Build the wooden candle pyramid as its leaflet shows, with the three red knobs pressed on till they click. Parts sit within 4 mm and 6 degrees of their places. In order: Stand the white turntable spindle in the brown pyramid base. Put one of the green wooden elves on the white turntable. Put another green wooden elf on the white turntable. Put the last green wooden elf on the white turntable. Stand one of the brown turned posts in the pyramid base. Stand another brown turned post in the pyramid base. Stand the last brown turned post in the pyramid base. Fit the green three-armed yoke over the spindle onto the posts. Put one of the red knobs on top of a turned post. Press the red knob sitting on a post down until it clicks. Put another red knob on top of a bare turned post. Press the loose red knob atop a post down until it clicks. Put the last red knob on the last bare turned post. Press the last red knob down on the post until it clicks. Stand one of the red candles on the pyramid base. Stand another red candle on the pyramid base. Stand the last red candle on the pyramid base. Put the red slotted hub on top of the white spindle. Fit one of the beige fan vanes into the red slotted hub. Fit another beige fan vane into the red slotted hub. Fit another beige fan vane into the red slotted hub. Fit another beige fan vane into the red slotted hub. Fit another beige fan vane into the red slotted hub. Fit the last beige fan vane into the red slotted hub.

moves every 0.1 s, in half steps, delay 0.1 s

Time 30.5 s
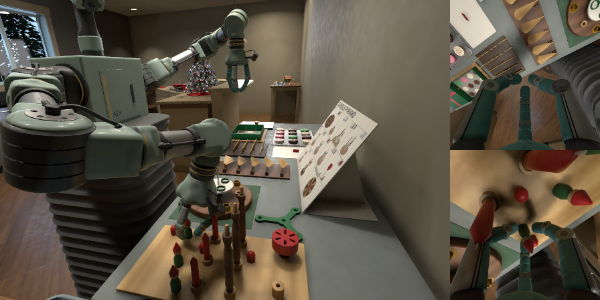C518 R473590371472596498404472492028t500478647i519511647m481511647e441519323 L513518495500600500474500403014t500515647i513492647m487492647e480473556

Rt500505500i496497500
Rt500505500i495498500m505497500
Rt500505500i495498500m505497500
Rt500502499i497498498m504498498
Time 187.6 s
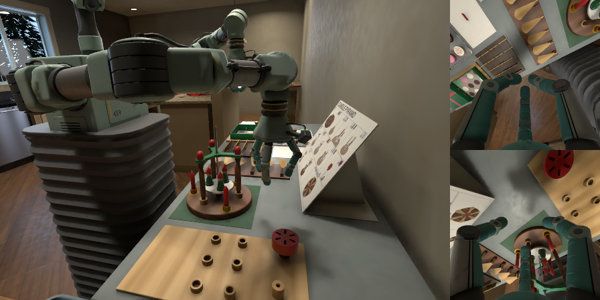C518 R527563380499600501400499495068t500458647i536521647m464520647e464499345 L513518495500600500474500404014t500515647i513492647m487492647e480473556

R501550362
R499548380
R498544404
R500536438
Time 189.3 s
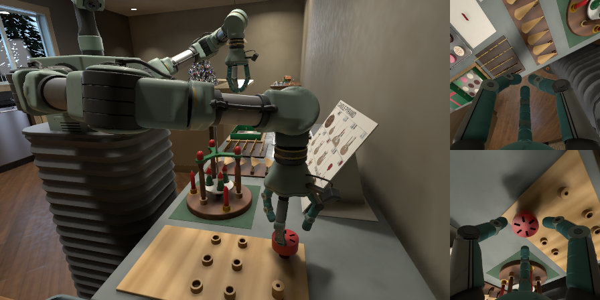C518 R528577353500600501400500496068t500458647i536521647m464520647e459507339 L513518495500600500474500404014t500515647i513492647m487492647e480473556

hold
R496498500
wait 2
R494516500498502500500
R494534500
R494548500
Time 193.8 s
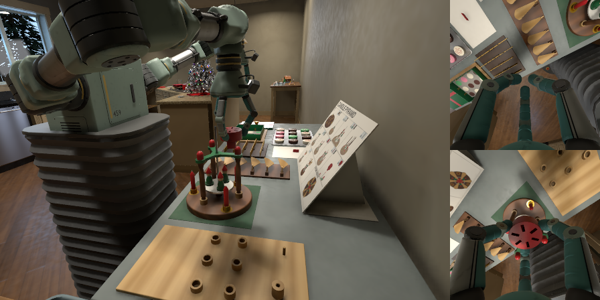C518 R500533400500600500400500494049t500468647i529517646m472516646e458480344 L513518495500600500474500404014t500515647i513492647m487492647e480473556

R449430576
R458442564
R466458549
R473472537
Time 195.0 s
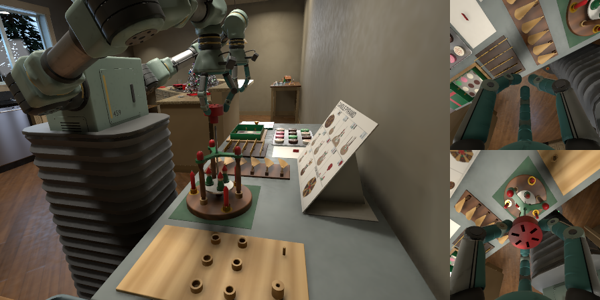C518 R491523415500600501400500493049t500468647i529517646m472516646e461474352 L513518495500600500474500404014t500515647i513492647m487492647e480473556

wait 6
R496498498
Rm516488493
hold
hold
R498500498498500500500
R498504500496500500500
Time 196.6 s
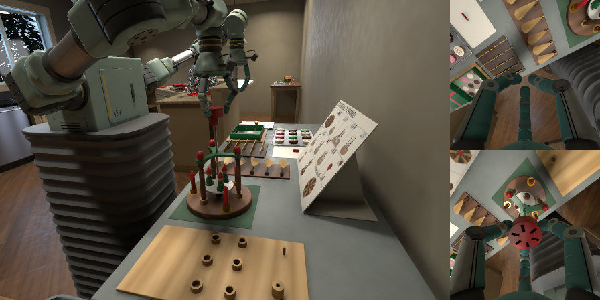C518 R491525415500600498400500494049t500468647i528517646m472516646e462474353 L513518495500600500474500404014t500515647i513492647m487492647e480473556

R498514498
R498514498
R496514498
R496512498
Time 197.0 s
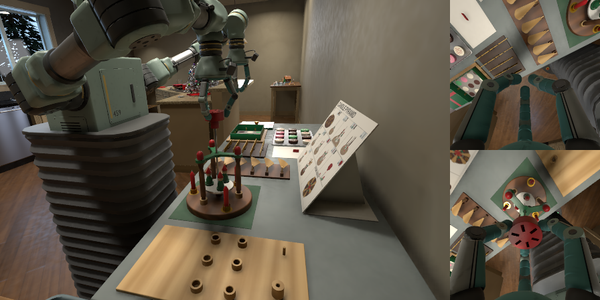C518 R491528415500600498400500494049t500468647i528517646m472516646e463476353 L513518495500600500474500403014t500515647i513492647m487492647e480473556

R496512498
R498514498
R498514498
R498514498
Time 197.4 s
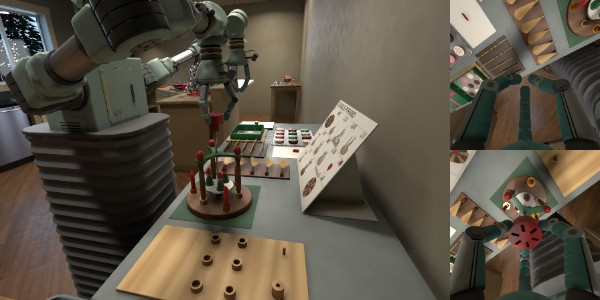C518 R491530415500600498400500494049t500468647i528517646m472516646e463478352 L513518495500600500474500404014t500515647i513492647m487492647e480473556

R496510498
R496506498
Ri484490494m517489494
hold
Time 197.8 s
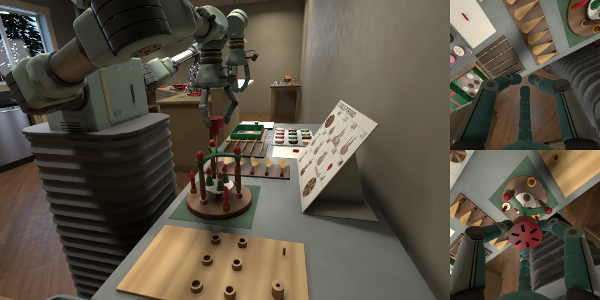C518 R491532415500600498400500494049t500468647i528517646m472516646e463479352 L513518495500600500474500404014t500515647i513492647m487492647e480473556

hold
Rt500507498i492495497m509494497 L495514486
R498498498t500499500i499500500m500499500 L495532472
Rt500498500i501501500m499501500 L492564452504500500500
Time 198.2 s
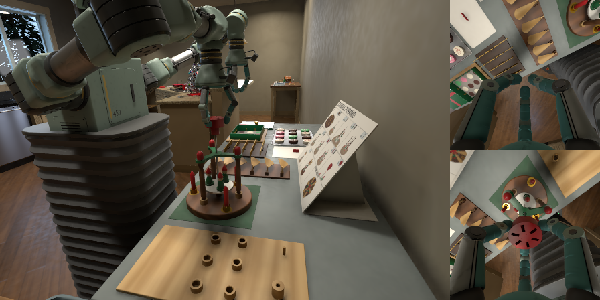C518 R491532415500600498400500494050t500467647i529517646m472516647e463479352 L513519494500600500474500403014t500515647i513492647m487492647e481473555

R498494498t500497500i502501500m498501500 L492588438508500498500
R498476498t500497500i503502500m497502500 L489610428512502498500
R494458492t500492500i507504500m493504500 L489620424514502495500
R481452467500500498500i506503500 L487626424514502495500
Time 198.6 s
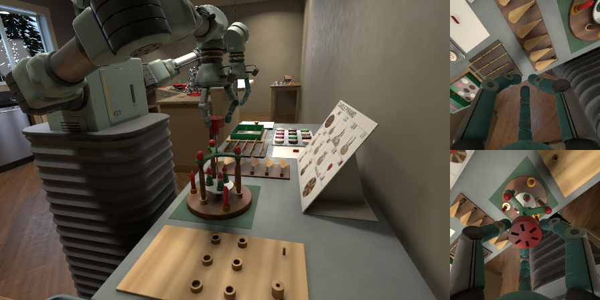C518 R491530415500600498400500494059t500463647i532519646m468518647e463477352 L512535484501600505473505404014t500515647i513492647m487492647e489479548

R463458431t500495500i504502500 L487628424514502495500
R446472398 L487628424514502495500
R437486376 L487628422514502495500
R435494366 L489626422512502496500
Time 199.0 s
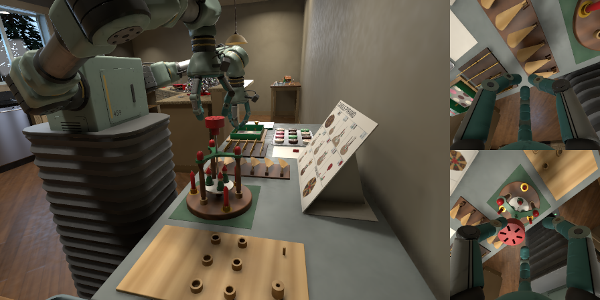C518 R485524403501600498400501494068t500458647i536521646m464521647e454474341 L511555473503599513473513405014t500515647i513492647m487492647e499488534

R437498362 L489622428512502496500
R443498360 L492608440
R447498360 L492590454
R455498360 L495566472
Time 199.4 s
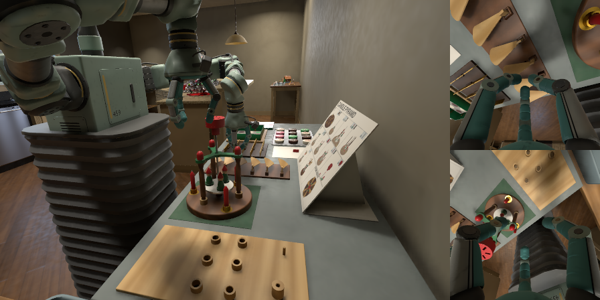C518 R477524381501600498400501494068t500458647i536521646m464521647e437476325 L510573463504598519472519406014t500515647i513492647m487492647e504498520

R461498357 L495546486
R470498357
R476498355 L498510500500500500500
R481500359
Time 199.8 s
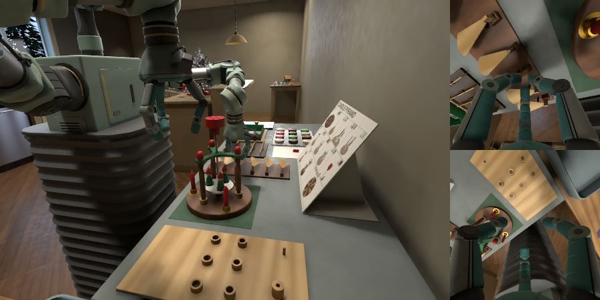C518 R472525358501600498400501494068t500458647i536521646m464521647e419478314 L509579461505598519472519406014t500515647i513492647m487492647e505502518

R485502364
R488506386
R491510412 L498498502
R492508446
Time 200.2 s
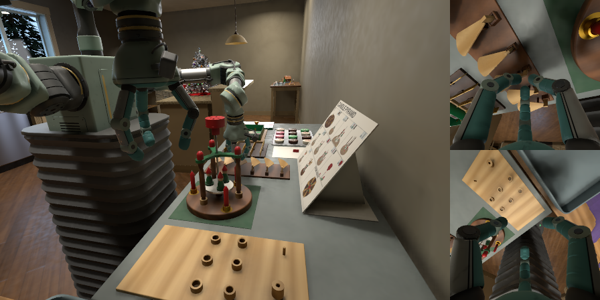C518 R470526338501600499400501494068t500458647i536521646m463521647e407481310 L509579460504598519472519406014t500515647i513492647m487492647e505502517

hold
hold
hold
hold
hold
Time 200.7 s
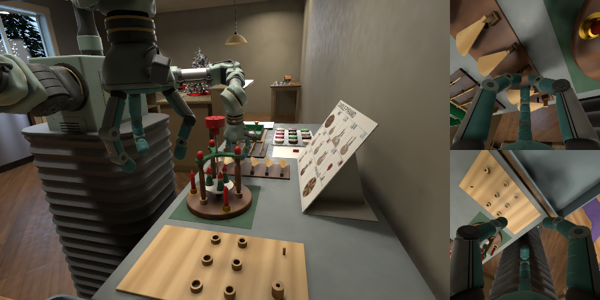C518 R469527335501600498400501494068t500458647i536521646m463521647e405482309 L509579461504598519472519406014t500515647i513492647m487492647e505502517

hold
hold
hold
R500496506 L500498504
R500496508
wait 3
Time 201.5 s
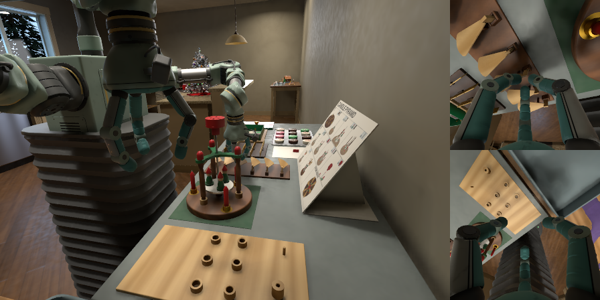C518 R470527335501600498400501494068t500458647i536521646m463521647e406482309 L510579461504598519472519406014t500515647i513492647m487492647e505502518

L498514504
L498530506
L498542506
L500540504
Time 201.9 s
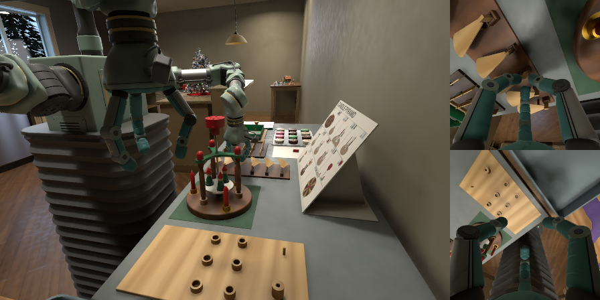C518 R470527335501600498400501494068t500458647i536521646m463521647e406482309 L510583461505598519472519406014t500515647i513492647m487492647e505505518

L498528504
L498514502
hold
hold
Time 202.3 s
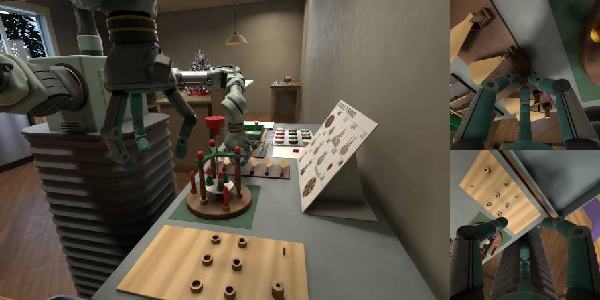C518 R470527335501600498400501494068t500458647i536521646m463521647e406482309 L510587461504598519472519406014t500515647i513492647m487492647e505507517

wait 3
Lt500497500i494503499m506503499
hold
Li494504499m506504499
Li493504498m507504498
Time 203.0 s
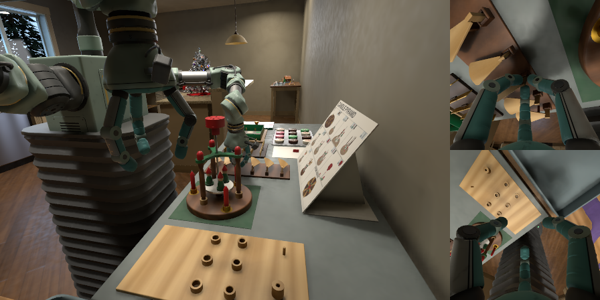C518 R470527335501600498400501494068t500458647i536521646m463521647e406482309 L510587461504598519472519406007t500512647i509494646m491495646e505507517

Li493504497m507504497
Li491504496m509503496
Li490504495m511503495
Li489503494m512502494
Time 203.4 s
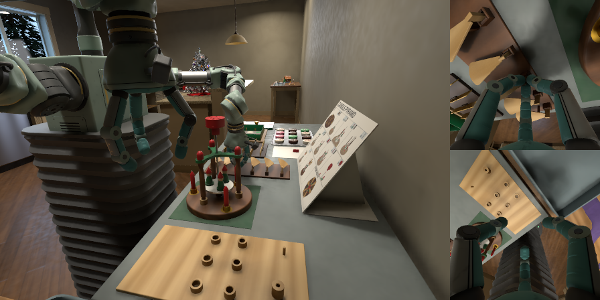C518 R470527335501600498400501494068t500458647i536521646m463521647e406482309 L510587461504598519472519406003t500512647i508497646m492497646e505507517

Li488502494m513500494
Li487500494m514499494
hold
hold
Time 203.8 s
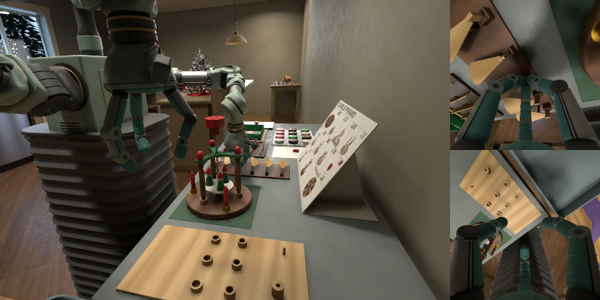C518 R470527335501600498400501494068t500458647i536521646m463521647e406482309 L510587461504598519472519406003t500512647i508497646m493497646e505507517

L498478502
L498454502
L496418496
L491390486498498498500
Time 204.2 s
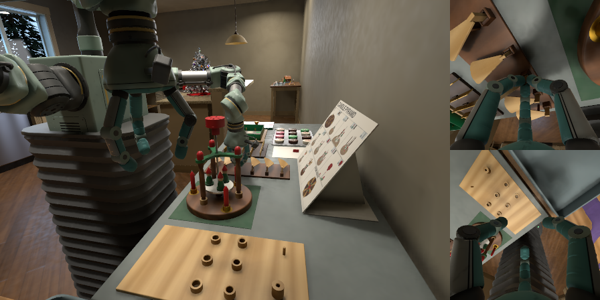C518 R470527335501600498400501494068t500458647i536521646m463521647e406482309 L510583461505598519472519406003t500512647i508496646m493496646e505503518

L483372469498486500500
L476364451498474500500
L470366437498456500500
L465370425498442500500
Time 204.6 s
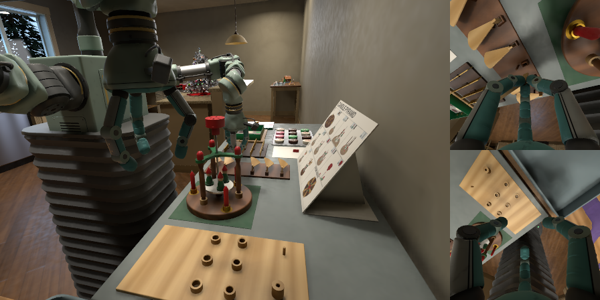C518 R469526335501600498400501494068t500458647i536521646m463521647e406482309 L508564456503598518480518404003t500512647i508496646m493496646e505491513

L463372421498432500500
L461374417498426502500e493450424
L461376417498426502500e489450422
L461376417500426502500e485450419
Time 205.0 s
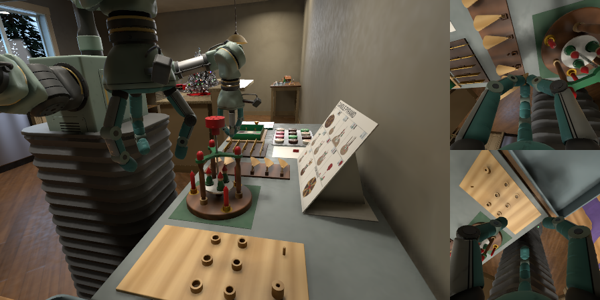C518 R470527335501600498400501494068t500458647i536521646m463521647e406482309 L502545443497598517515517403003t500512647i508496646m493496646e504483502

L461376417502426502500
L461376417502426502500
L461382419504428502500
L463392421504434502500
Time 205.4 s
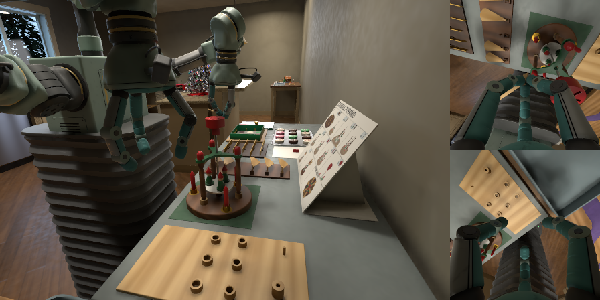C518 R470527335501600498400501494068t500458647i536521646m463521647e406482309 L496526430490598515552518416003t500512647i508496646m493496646e500473489

L465420429504452502500
L470454439502472502500
L478490459
L487514476
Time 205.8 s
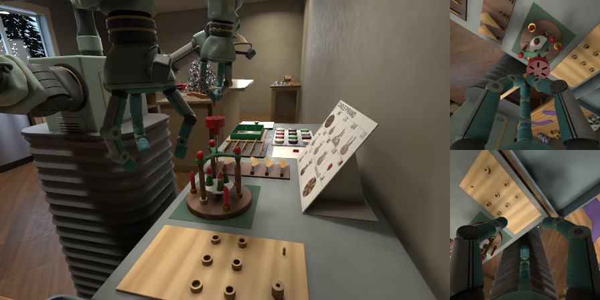C518 R469527335501600498400501494068t500458647i536521646m463521647e406482309 L491514418485598514571521433003t500512647i508496646m493496646e496468479

L494524492500498500500
L498524500
L498518502
L498512502
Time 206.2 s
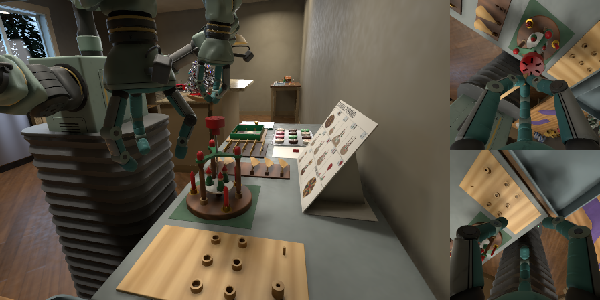C518 R470527335501600498400501494068t500458647i536521646m463521647e406482309 L490517416484598514572521434003t500512647i508496646m493496646e497471477

L498508502
hold
L498500504
hold
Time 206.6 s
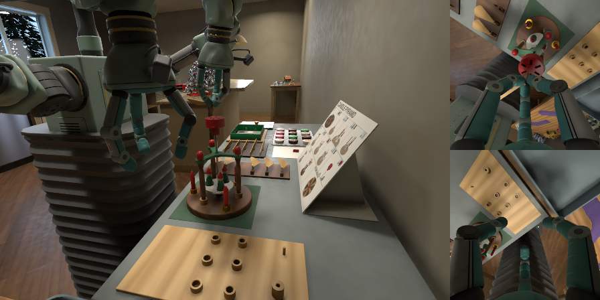C518 R470527335501600498400501494068t500458647i536521646m463521647e406482309 L490519416485598514572521434003t500512647i508496646m493496646e497472477

hold
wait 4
L496502506498500498500
L494504508496498496500
L492508512
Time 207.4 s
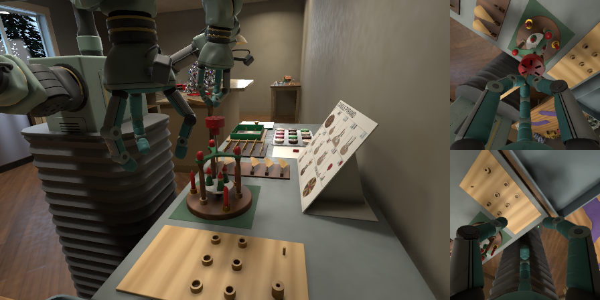C518 R470527335501600498400501494068t500458647i536521646m463521647e406482309 L490519416485598514572520433003t500512647i508496646m493496646e498472478

L490508512496498496500
L490508510
L490508506
L492508504
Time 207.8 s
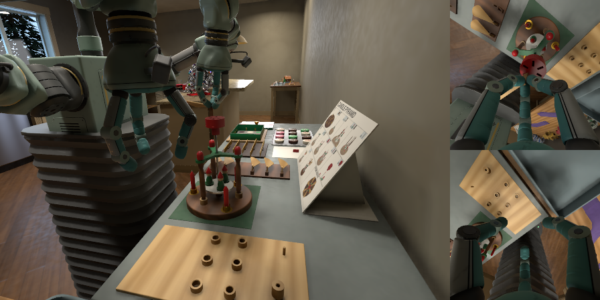C518 R470527335501600498400501494068t500458647i536521646m463521647e406482309 L489520417487598512573518434003t500512647i508496646m493496646e499474480

L494508502
L496506502
L500506502
L500508504
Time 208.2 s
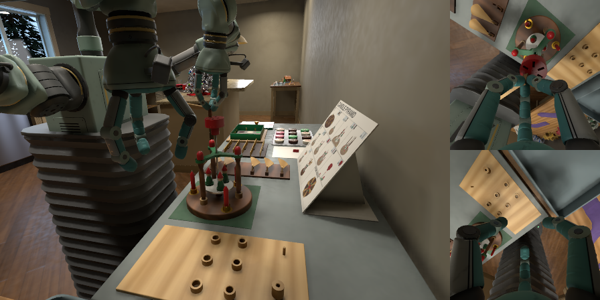C518 R470527335501600498400501494068t500458647i536521646m463521647e406482309 L489522417487598512573518434003t500512647i508496646m493496646e499475480

L500512504500504500500
L498514504
L498514504500506500500
L498514502
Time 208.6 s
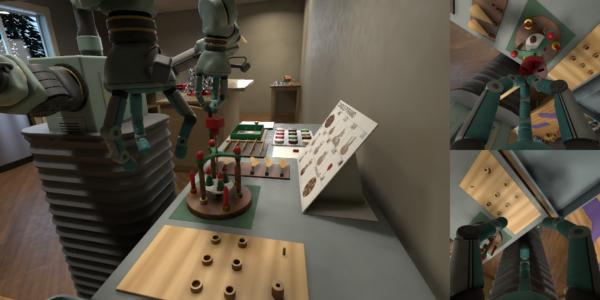C518 R470527335501600498400501494068t500458647i536521646m463521647e406482309 L489524417487598512572518433003t500512647i508496646m493496646e500476480

L498512504
hold
hold
hold
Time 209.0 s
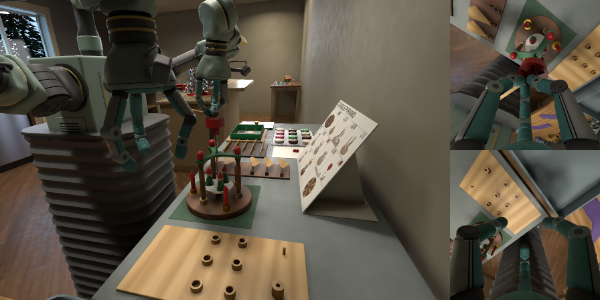C518 R470527335501600498400501494068t500458647i536521646m463521647e406482309 L489526417487598512571518432003t500512647i508496646m493496646e500477480

L498498502
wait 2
Li493501497m507500497
Li499500500m501500500
Lt500502500i501499500m499499500
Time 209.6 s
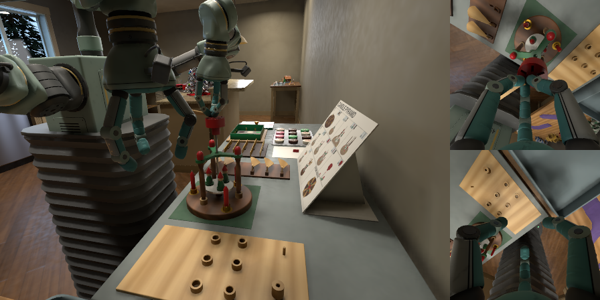C518 R470527335501600498400501494068t500458647i536521646m463521647e406482309 L489526417487598512571518432003t500512647i508496646m493496646e500477480

L498496504t500503500i502499500m498499500
L498480504t500505500i503498499m497498499
L500460506498502498500e494482498
L513448518498508498500t500501500e490468510
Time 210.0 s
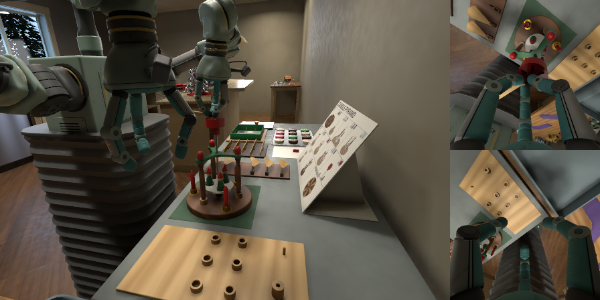C518 R470527335501600498400501494068t500458647i536521646m463521647e406482309 L489525417487598512571518432009t500515647i510495646m490495646e500476480

L527454535498518498500i502499501m498498501
L538498557498534498500i501499501
L541546572498550498500t500499500m498499501
L531588583498562498500
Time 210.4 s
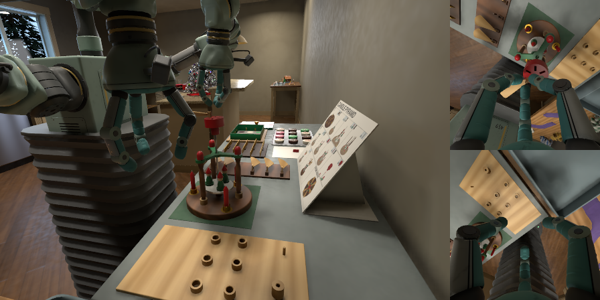C518 R469527335501600498400501494068t500458647i536521646m463521647e406482309 L493520422489599512563516424013t500516647i513493647m488493647e500473487

L521608589500566500500
L510614594500568500500
L502614594500568500500
L498612594500568500500
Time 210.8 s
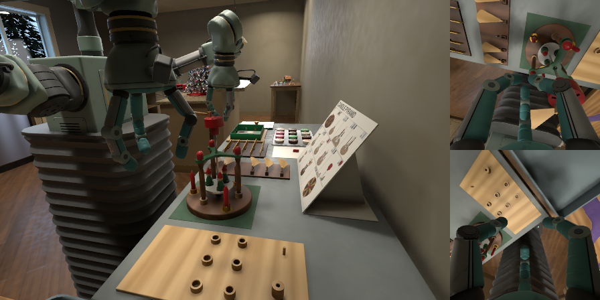C518 R470527335501600498400501494068t500458647i536521646m463521647e406482309 L498537436495599515533516407013t500515647i513493647m487493647e504482499

L496612594502568500500
L494614594504568500500
L494614594504566500500e503558570
L493614590504558500500e501564568
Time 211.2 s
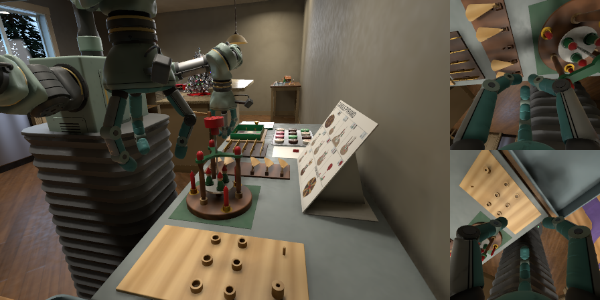C518 R469526335501600498400501494068t500458647i536521646m463521647e406482309 L497555450501599517497517401013t500515647i513493647m487493647e505490511

L495612582504548500500
L494600564502530500500
L496586546
L497564526500506500500
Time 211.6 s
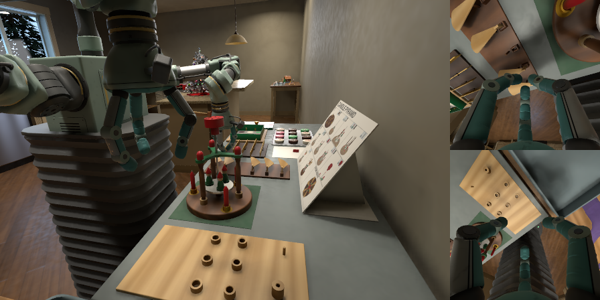C518 R470526335501600498400501494068t500458647i536521646m463521647e406482309 L497572462505598518473519405013t500515647i513493647m487493647e505500520

L499544514
L498524506
hold
hold
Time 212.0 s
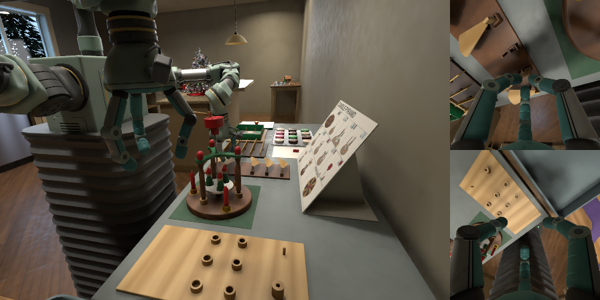C518 R470527335501600498400501494068t500458647i536521646m463521647e406482309 L497579464505598518472519406013t500515647i513493647m487493647e505503521

hold
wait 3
L498512504
L496528504502498500500
L496538504
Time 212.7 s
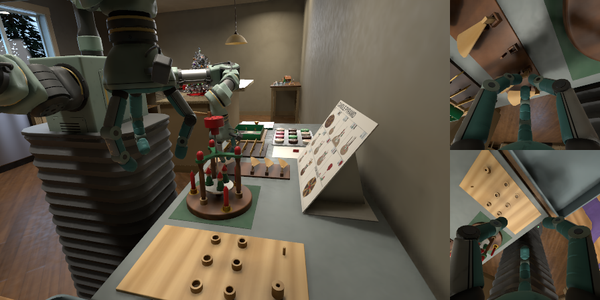C518 R470527335501600498400501494068t500458647i536521646m463521647e406482309 L497580464505598518472519406013t500515647i513493647m487493647e505505521

L496538504
L498526502
hold
L498504502
